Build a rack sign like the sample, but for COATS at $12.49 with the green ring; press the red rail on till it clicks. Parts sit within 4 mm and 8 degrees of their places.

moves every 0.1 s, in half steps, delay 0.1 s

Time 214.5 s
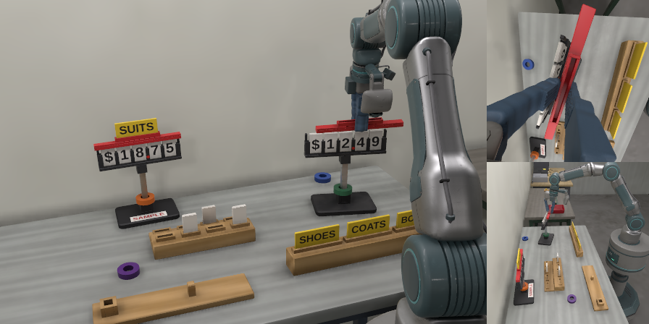C524 R572624582500599511509511401014e574540479

R470478526482504499500
R472500524486502499500
R481522515
R492530504498500500500
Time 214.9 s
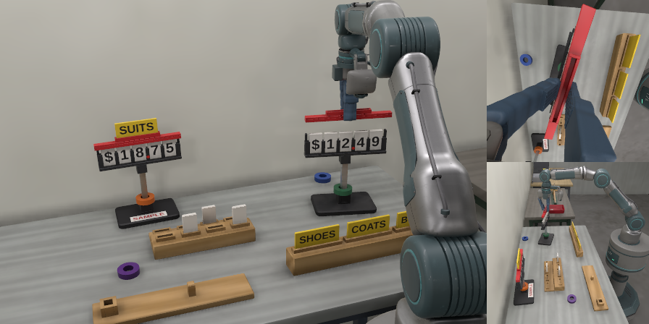C524 R566621588501600499507499400014e571551492

R498524498
R500512496
R500504498
hold
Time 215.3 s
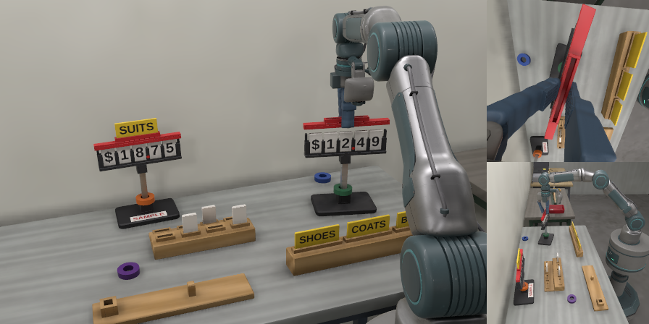C524 R565626588501600498507498400014e571553494

hold
hold
R498508496498500502500
R498518498496500502500
R500520498
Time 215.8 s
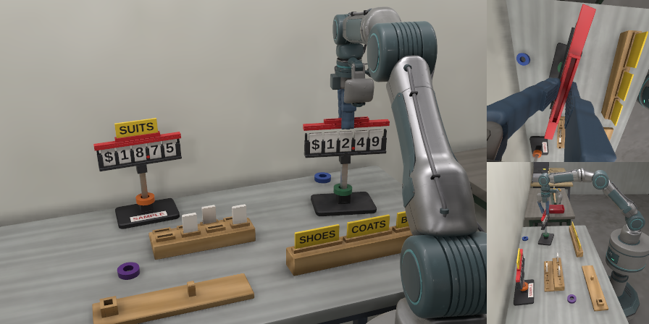C524 R565628588500600497507497400014e571554494

R500514498
R500508496
R498510496
R498514496
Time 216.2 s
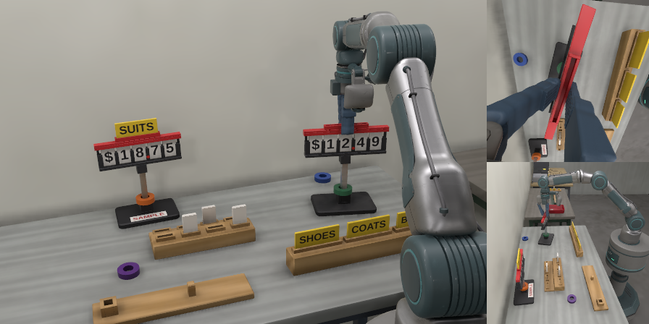C524 R565631589500600497507497400014e571555496

R498518496
R500526498
R500532498
R500532498
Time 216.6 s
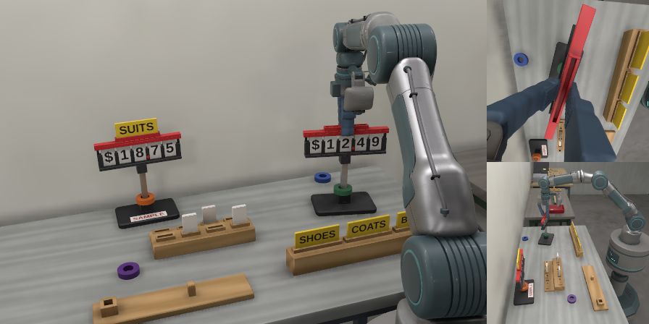C524 R565632589500600498507498400014e571555495

hold
R498522496
R498510496
R500500496
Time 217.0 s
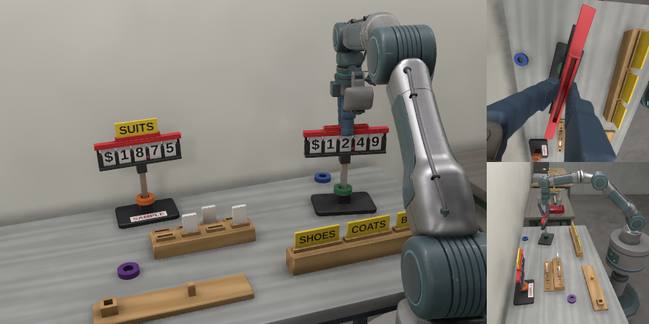C524 R565632589500600498507498400014e571556496

R500492494
R500488494
R500486494
hold
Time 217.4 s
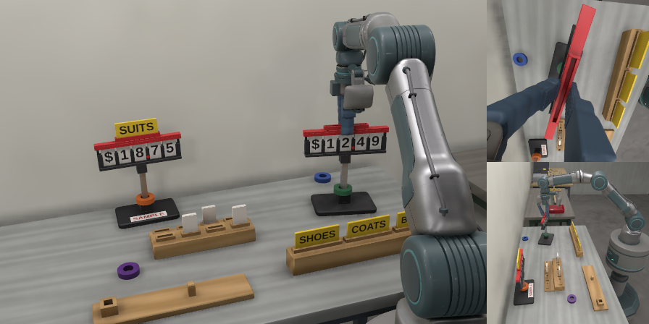C524 R565631589500600496507496400014e571556496

hold
hold
R498500496502502500500
R498504496502502500515
R498502496
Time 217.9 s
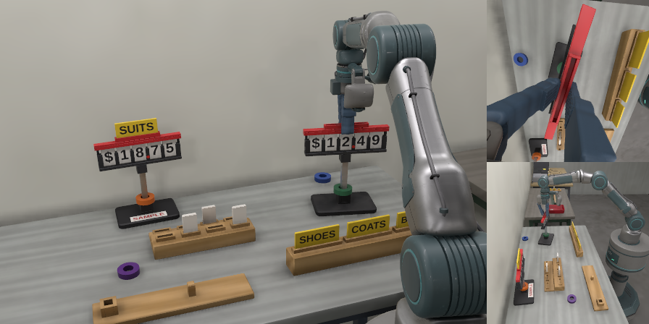C524 R565631589500600497506497400014e571555495

hold
hold
R500502498
R500490494
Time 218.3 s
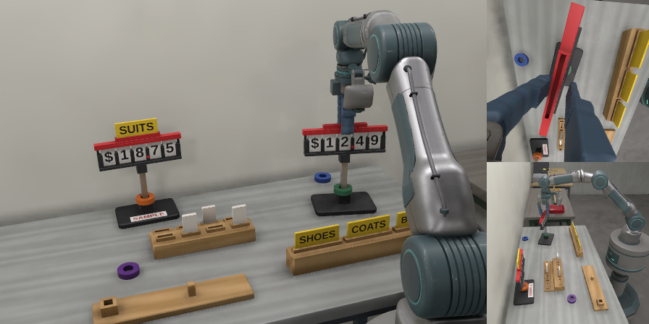C524 R565631588500600498506498400029e571554495

R501472490
R501452486
R501446480502500500500
R502462468508498500500
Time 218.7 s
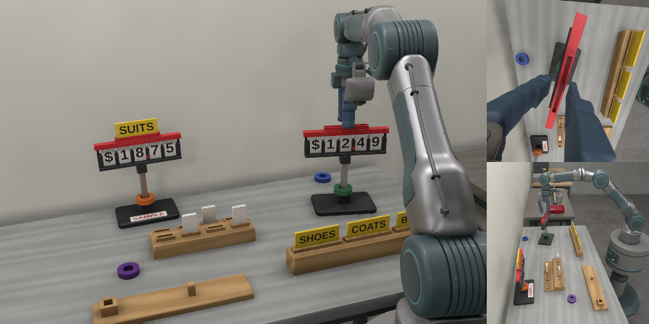C524 R565624587500600498506498400030e571553493

R502486452514498501500
R503506444518496501500
R503516444520494501500
R502524444524494502500
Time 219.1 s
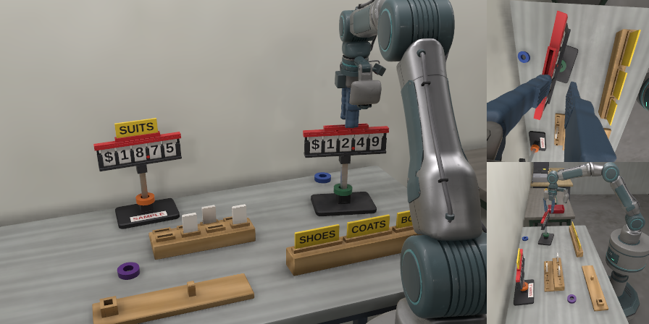C524 R566623578499600508508508401030e572541480

R503526442526494502500
R504528438526492500500
R505532432524492498492
R503538422518490498500
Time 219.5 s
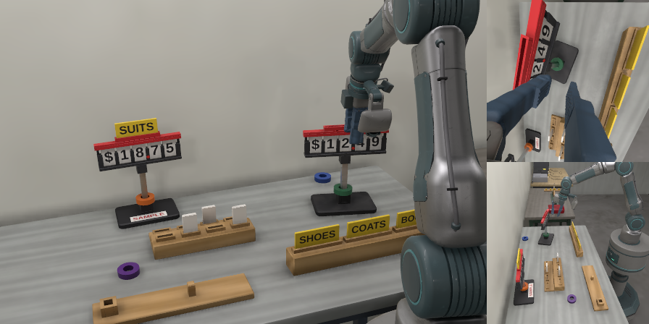C524 R567629566498596527513527405030e573530462

R504542412508490497500
R506544406490488497500
R507546402474488496500
R507550403466490495500
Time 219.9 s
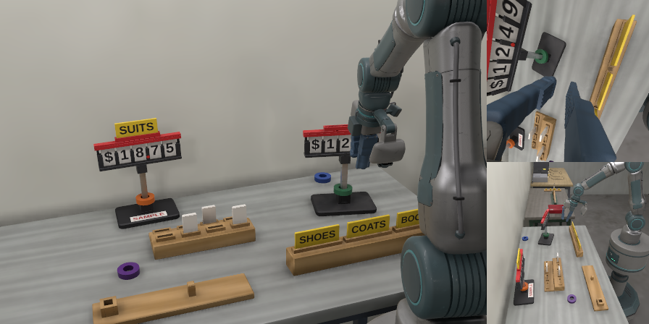C524 R568638548497596528521528406022e574525449

R508552410464490494500
R507554421468492494500
R504554437474494497500
R502548461484496500500
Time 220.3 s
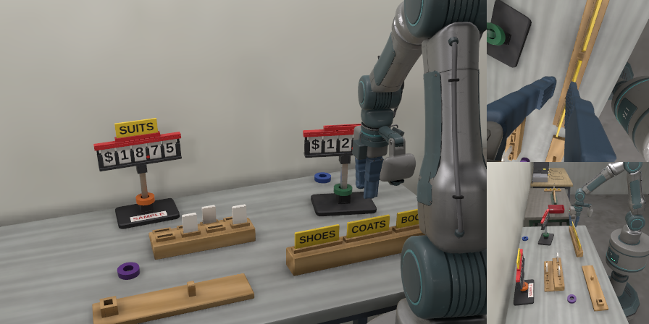C524 R569650530500600506528506404022e574526450

R502538480492498500500
R500524492
R499512496
R499504498
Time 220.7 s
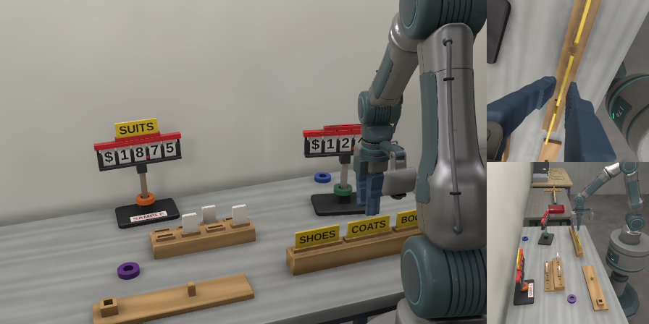C524 R570657527500600500529500404022e574527455

hold
hold
hold
R501512498
R500528500500498500500
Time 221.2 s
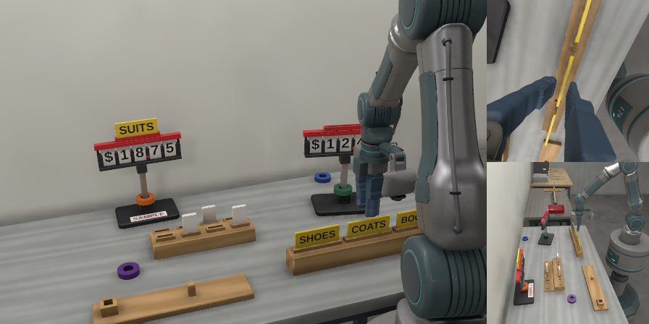C524 R570658526500600500529500404022e574528456

R499534502
R499530502
R498524499500500500500
R498518499
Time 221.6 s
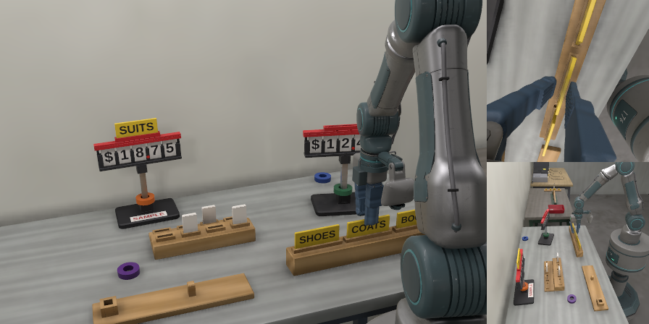C524 R570664527500600500530500405022e573530461

R497510501
R499504502
hold
hold
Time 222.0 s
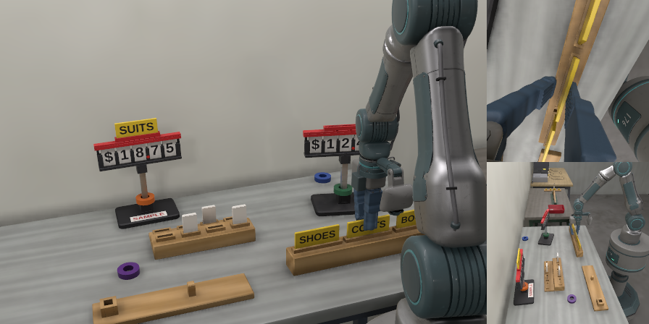C524 R569667528500600500530500405022e573531464

R499498497500500500478
hold
hold
hold
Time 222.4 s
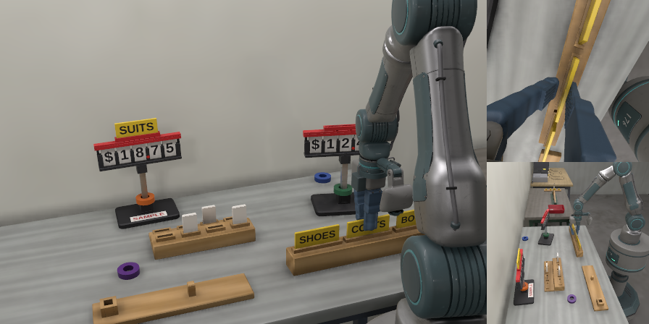C524 R569668528500600499530500405008e573531464

hold
hold
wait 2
R501480496
R501460498
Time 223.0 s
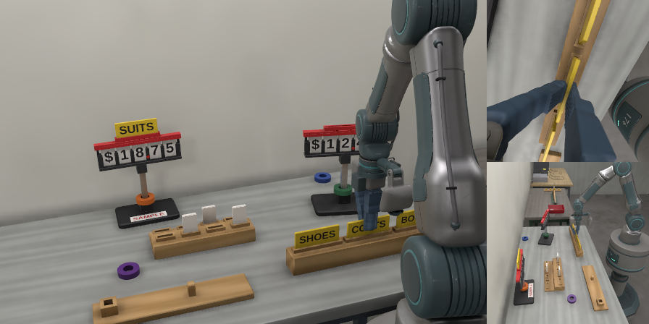C524 R569668528500600499530500405005e573531464

R499434504502500501500
R499418510506502500500
R497404524515504500500
R496400541524506503500
